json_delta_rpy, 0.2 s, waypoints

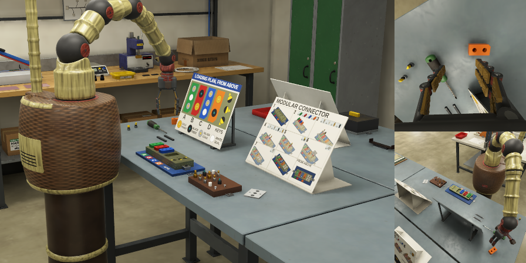R 729 215 80, -2 -1 -100, 81 -59 -1, 76. Base. Camera -1179 -1857 725, 69 67 -26, 70 -72 0

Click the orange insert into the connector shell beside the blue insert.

{"arm": {"position": {"x": 49.2, "y": -3.1, "z": -3.5}, "rotation": {"roll": -0.1, "pitch": -0.6, "yaw": -1.5}}}
